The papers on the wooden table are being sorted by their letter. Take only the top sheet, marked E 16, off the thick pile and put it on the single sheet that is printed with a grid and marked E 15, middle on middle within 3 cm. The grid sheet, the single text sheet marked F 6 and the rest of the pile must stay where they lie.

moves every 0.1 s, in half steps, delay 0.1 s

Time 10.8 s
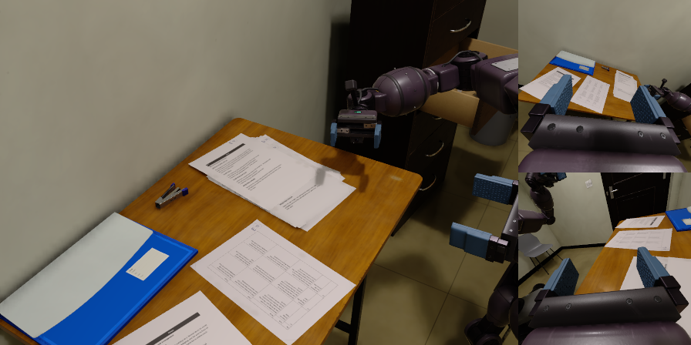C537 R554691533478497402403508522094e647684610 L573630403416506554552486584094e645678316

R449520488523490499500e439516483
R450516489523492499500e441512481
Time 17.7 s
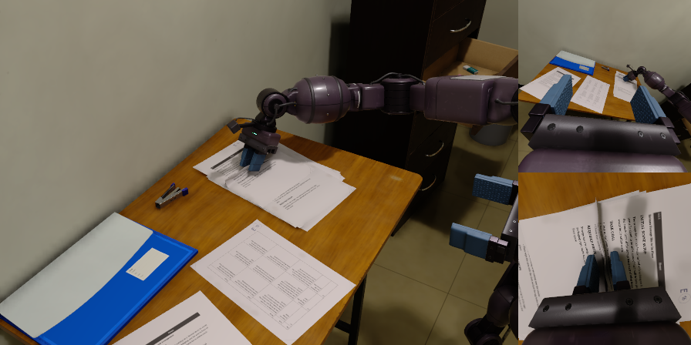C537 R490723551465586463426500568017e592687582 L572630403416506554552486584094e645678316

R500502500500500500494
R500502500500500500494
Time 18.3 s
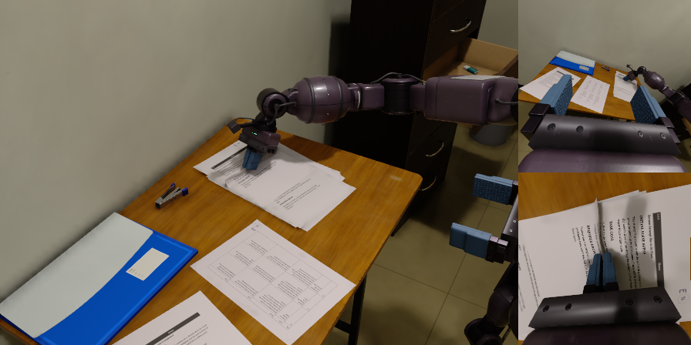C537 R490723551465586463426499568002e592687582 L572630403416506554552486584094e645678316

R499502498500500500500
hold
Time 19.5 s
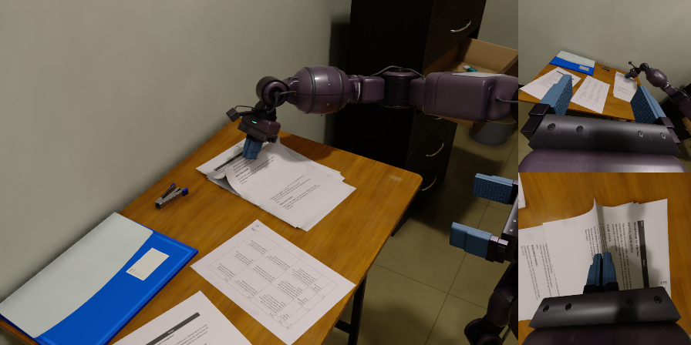C537 R490712551466586463426500568002e591682584 L572630403416506554552486584094e645678316

R500432500
R500442500
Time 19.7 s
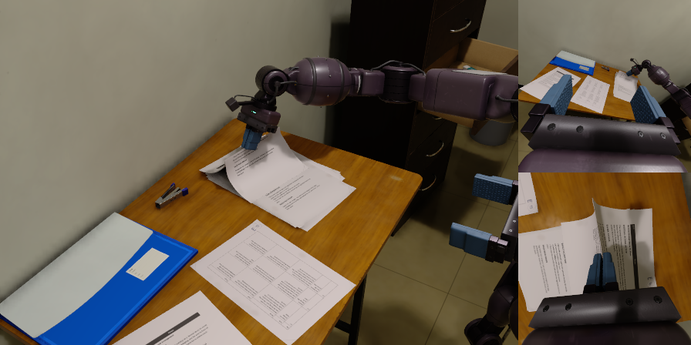C537 R490705551466586463426500568002e591679584 L572630403416506554552486584094e645678316

R498454501
R499462498
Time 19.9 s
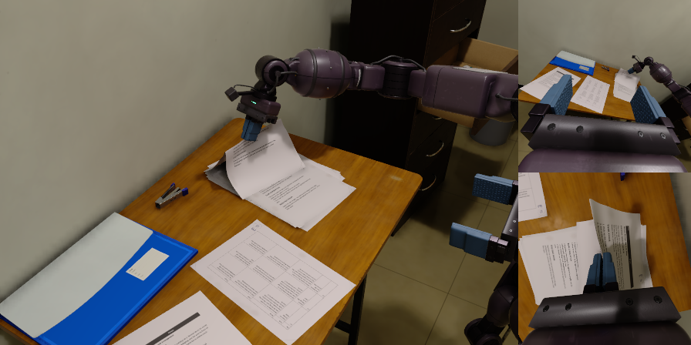C537 R490698551465586463426500568002e590676584 L572630403416506554552486584094e645678316

R500466500
R500466500
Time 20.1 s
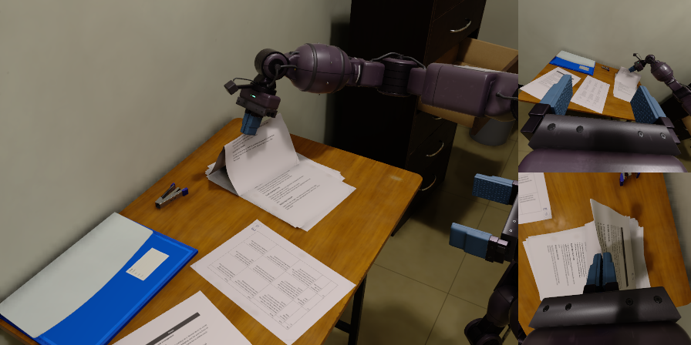C537 R490694551466586463426500568002e589674584 L572630403416506554552486584094e645678316

R499468498
R497472484497500497500
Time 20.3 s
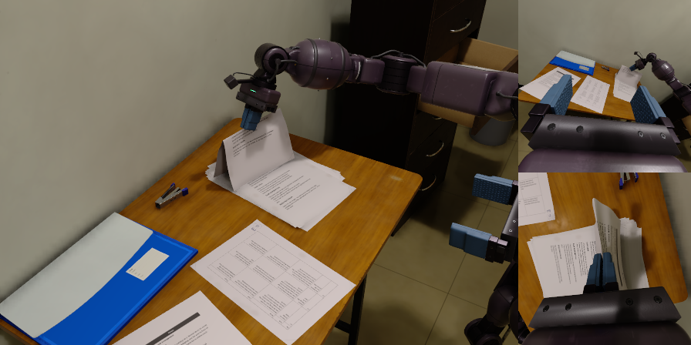C537 R490690551466586463426500568002e589672584 L572630403416506554552486584094e645678316

R496476470495500494500
R491482451494502492500
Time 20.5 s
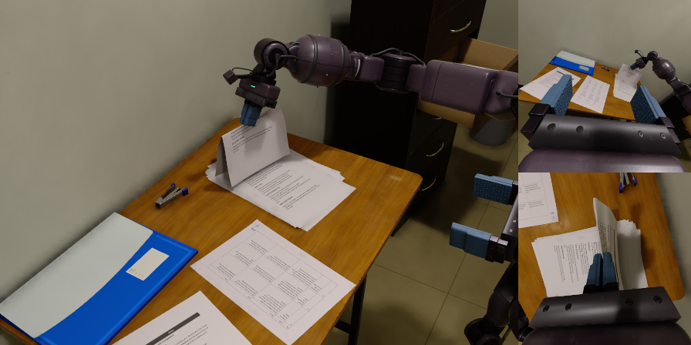C537 R490687550466586462426501568002e588671583 L572630403416506554552486584094e645678316

R488486438492502491500e470510463
R486490423491500492500e464514457
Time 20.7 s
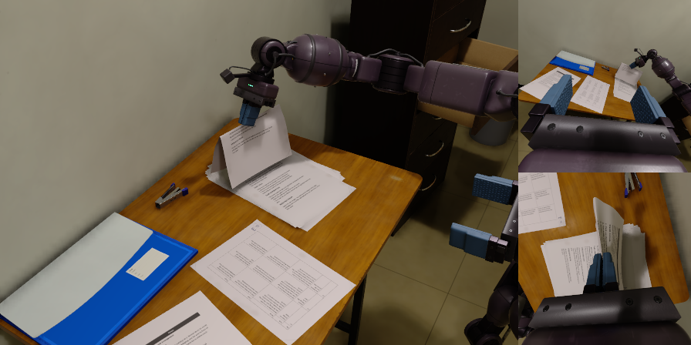C537 R489685545468586460427505568002e585671581 L572630403416506554552486584094e645678316

R486494416492500494500e464512452
R483496410492502494500
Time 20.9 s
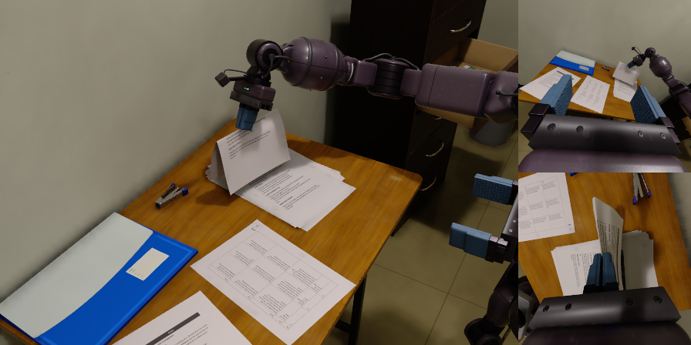C537 R488684538471586458427509568002e581672576 L572631403416506554552486584094e645678316

R484498407494502492500
R484504407494500492500
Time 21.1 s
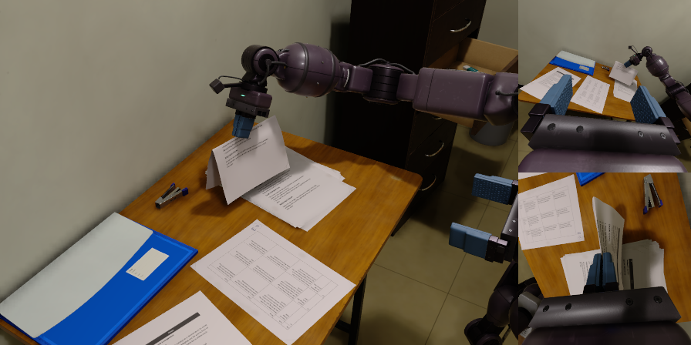C537 R486683528473585455428513568002e578673571 L572630403416506554552486584094e645678316

R484506407492500494500
R484504407492502494500
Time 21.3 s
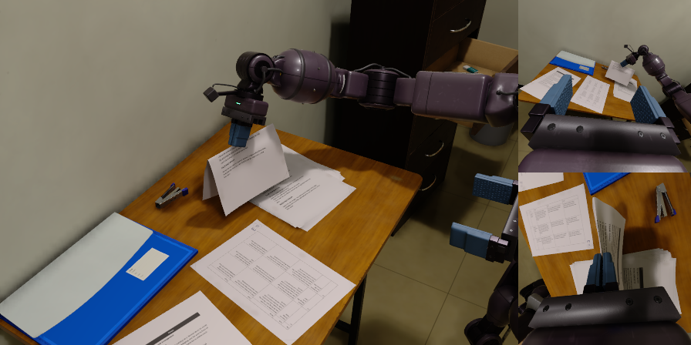C537 R484684518476585454428516568002e574674565 L572630403416506554552486584094e645678316

R484502407492502494500
R483506410494500492500
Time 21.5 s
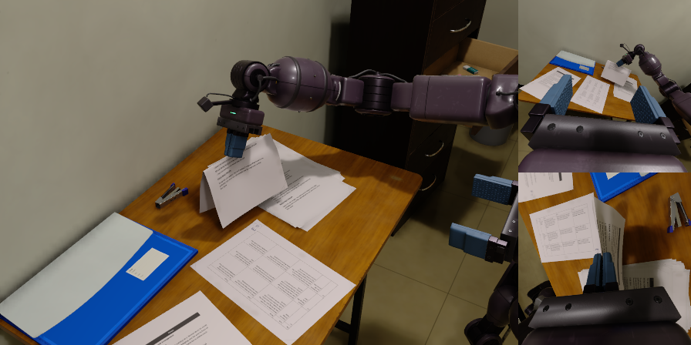C537 R483684509477584451429520568002e570674559 L572630403416506554552486584094e645678316

R483510413494500492500
R487508421492502494500
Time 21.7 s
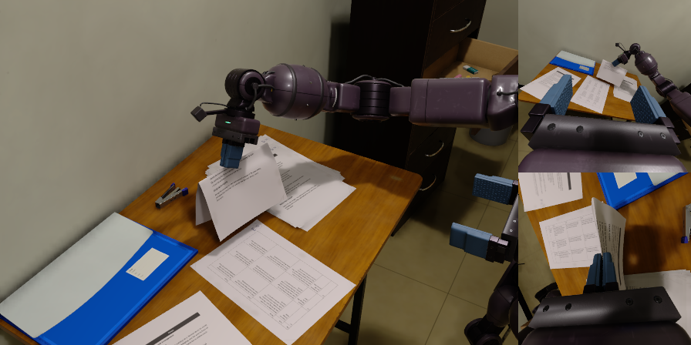C537 R481685499480584449430524567002e567674552 L572630403416506554552486584094e645678316

R489508429491502492500
R490508444491502492500
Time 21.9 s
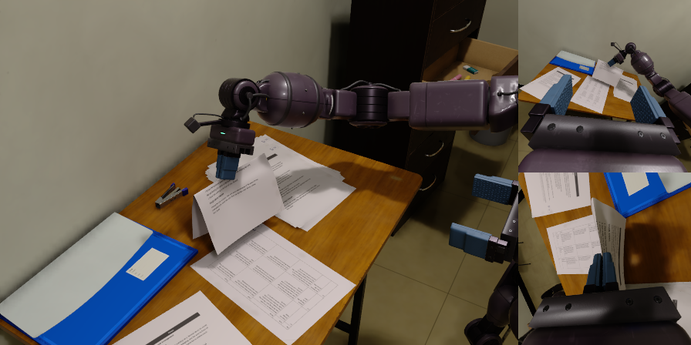C537 R479686490482583447431527567002e565674545 L572631403416506554552486584094e645678316

R492508452494500492500
R495506465494500492500
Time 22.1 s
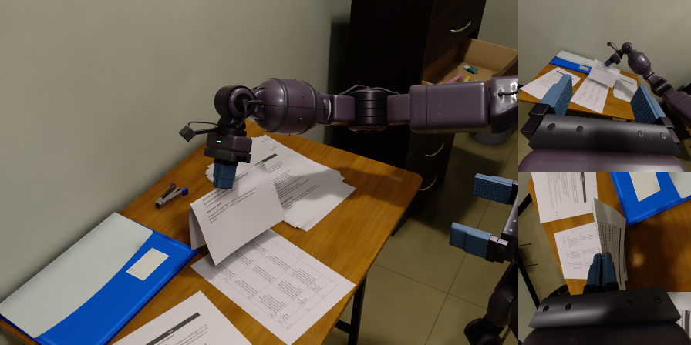C537 R478686484484582445432532566002e563674540 L572630403416506554552486584094e645678316

R497502477492502494500
R500502490
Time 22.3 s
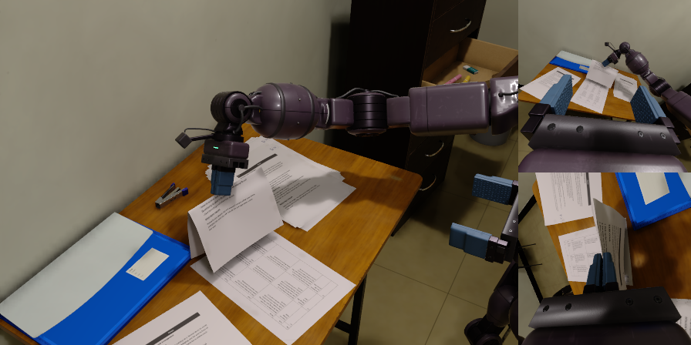C537 R477687480486581443433535565002e562674536 L572630403416506554552486584094e645678316

R500502497499500498500
hold
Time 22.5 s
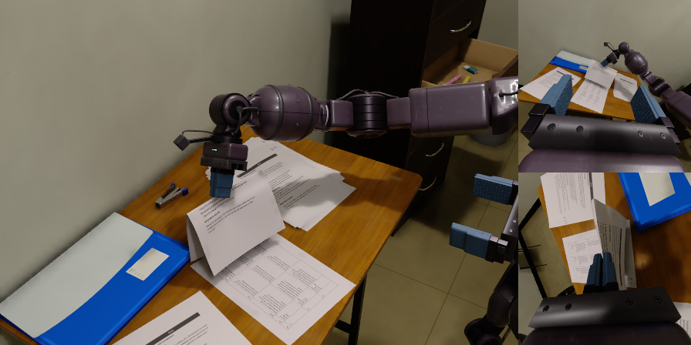C537 R477687479487580441434537565002e562674535 L572630403416506554552486584094e646678316

hold
hold
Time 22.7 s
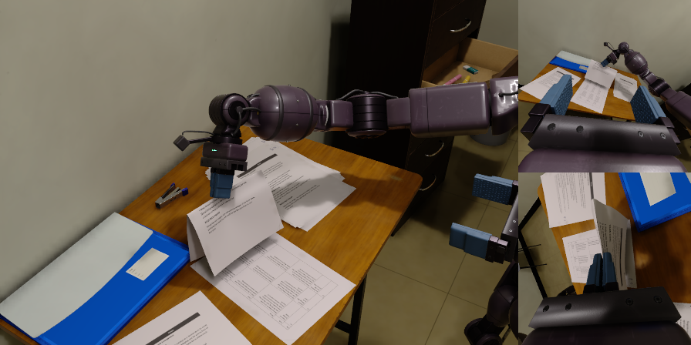C537 R477687478487580441434537565002e562674535 L572630403416506554552486584094e646678316

hold
hold
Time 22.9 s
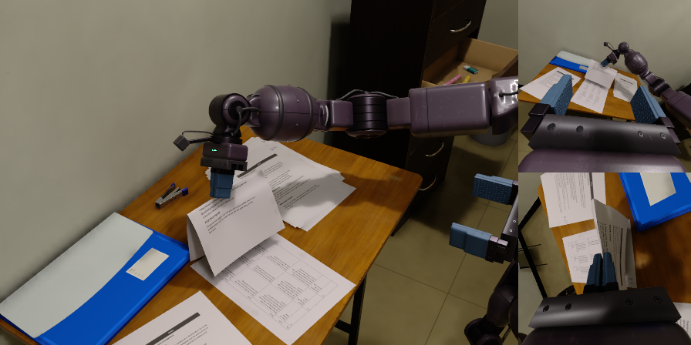C537 R477687479487580441434537565002e562674535 L572630403416506554552486584094e646678316

hold
hold
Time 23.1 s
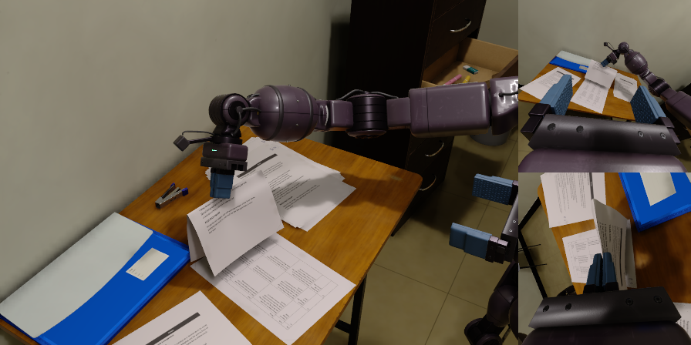C537 R477687479487580441434537565002e562674535 L572630403416506554552486584094e646678316

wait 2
R503510497496500495500
R508520494492502491500
R508526491488502489500
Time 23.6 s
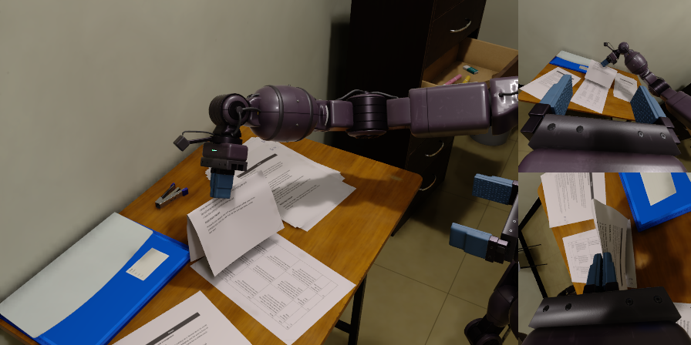C537 R478688478488580441434539565002e562674535 L572630403416506554552486584094e646678316

R511522488488500489500
R525516474485500484500
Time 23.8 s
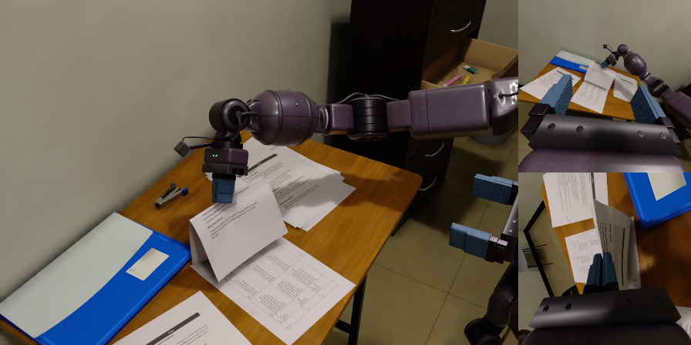C537 R478691477491578438437544564002e562676535 L572631403416506554552486584094e646678316

R542514460481500480500e510542497
R544516456475500476500
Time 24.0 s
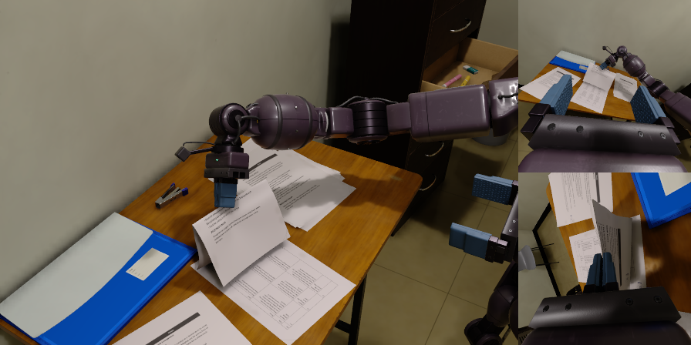C537 R481692475495575434439550561002e563678534 L572630403416506554552486584094e645678316

R539516463475500476500
R531516469477500478500
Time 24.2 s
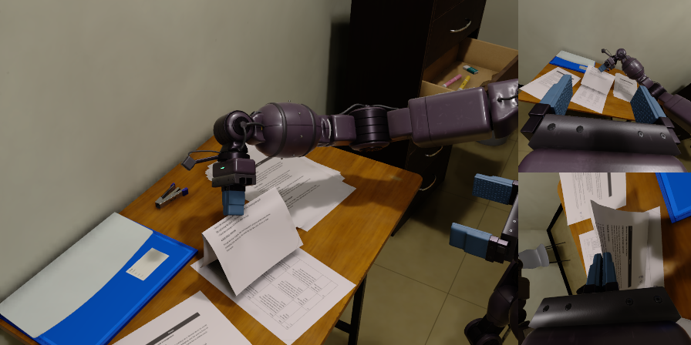C537 R486694470501569428443560557002e564684534 L572631403416506554552486584094e645678316

R527516473481498480500
R516514485489500486500
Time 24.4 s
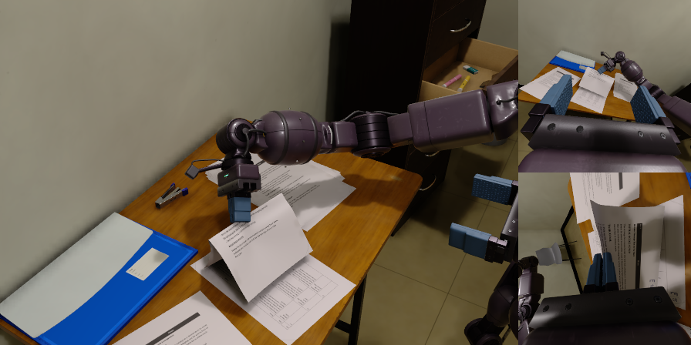C537 R489696467506562422449569551002e565687533 L572630403416506554552486584094e645678316

R506506495496500495500
hold
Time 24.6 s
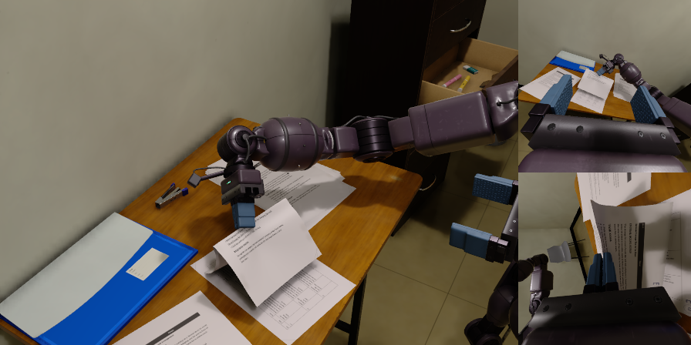C537 R491698465510558419453574548002e566690532 L572631403416506554552486584094e645678316

hold
hold
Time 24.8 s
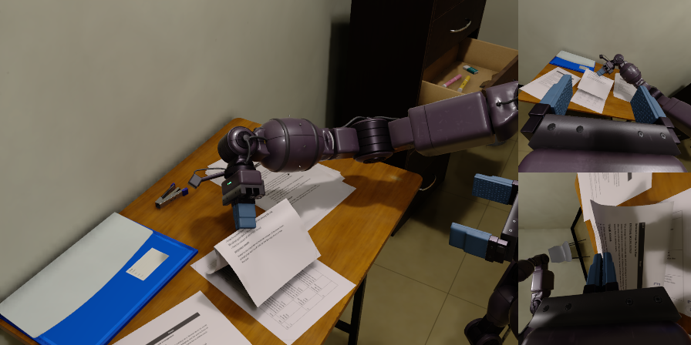C537 R491697465510558419453574547002e566690533 L572630403416506554552486584094e645678316

hold
hold
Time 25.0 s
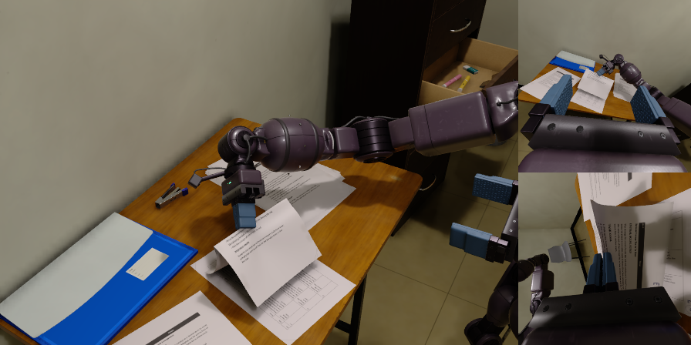C537 R491697465510558419453574547002e566690533 L572630403416506554552486584094e645678316

hold
hold
hold
